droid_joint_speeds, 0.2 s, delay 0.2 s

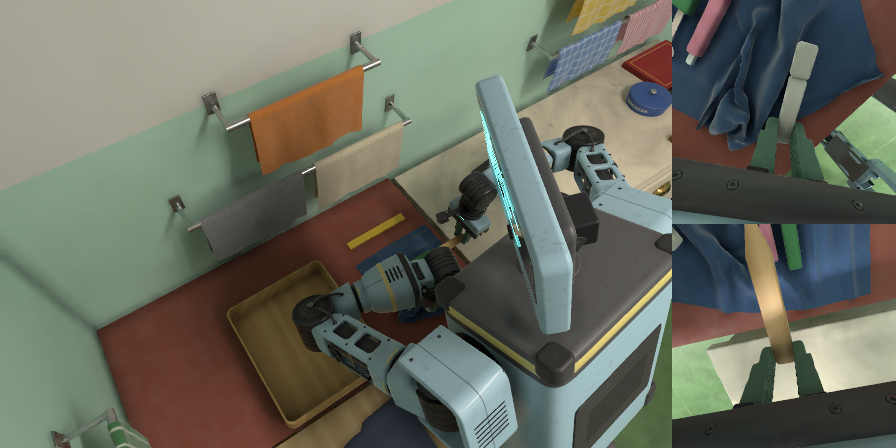R joints 89 48 -84 130 71 -91 -3, 353 -182 75, 0 0 -100, 99 -10 0, 21. L joints 85 17 -92 128 -116 98 40, 262 24 49, -1 1 -100, -94 -34 0, 15. Torso joints 444. Base. Camera -16 511 1220, 45 -32 -83, -61 -79 -3

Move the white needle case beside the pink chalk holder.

[0.00, 0.00, 0.00, 0.00, 0.00, 0.00, 0.00, 0.90, 0.17, 0.00, 0.04, -0.35, 0.16, -0.14, -0.90, 0.93, 0.000, 0.000, 0.000, 0.00]
